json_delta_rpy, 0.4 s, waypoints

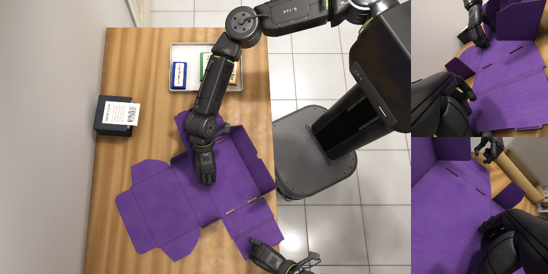R 579 -45 14, 2 2 -100, 29 96 2, 78, tips 12 -6 105, 18 84 105, 3 85 105, -10 85 102, -24 85 88. L 548 247 19, 11 -18 -98, -48 85 -21, 30, tips 13 -10 91, 13 -68 91, 5 -37 63, -9 -33 56, -18 -33 50. Base. Camera 666 109 1056, -11 -24 -96, -90 43 0

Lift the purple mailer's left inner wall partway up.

{"right": {"position": {"x": -0.3, "y": -0.8, "z": -11.3}, "rotation": {"roll": -1.3, "pitch": 0.9, "yaw": 0.0}, "grip": 0.99, "thumb": {"thumb_x": 0.0, "thumb_y": 0.4, "thumb_z": 0.1}, "index": {"index_x": 0.0, "index_y": 0.5, "index_z": -0.4}, "middle": {"middle_x": -1.9, "middle_y": 6.3, "middle_z": 0.9}, "ring": {"ring_x": -0.1, "ring_y": -0.7, "ring_z": 0.0}, "little": {"little_x": 0.2, "little_y": 0.2, "little_z": -0.1}}, "left": {"position": {"x": 2.4, "y": -1.3, "z": -15.3}, "rotation": {"roll": 0.0, "pitch": 0.0, "yaw": -0.3}, "grip": 0.36, "thumb": {"thumb_x": -0.2, "thumb_y": 0.4, "thumb_z": -0.1}, "index": {"index_x": -0.4, "index_y": -0.9, "index_z": 0.5}, "middle": {"middle_x": 0.0, "middle_y": 0.2, "middle_z": -0.1}, "ring": {"ring_x": 0.6, "ring_y": -0.2, "ring_z": 0.3}, "little": {"little_x": 0.3, "little_y": 0.0, "little_z": 0.5}}, "base": {"forward": 0.9, "left": 0.4, "turn_left": 0.0}}
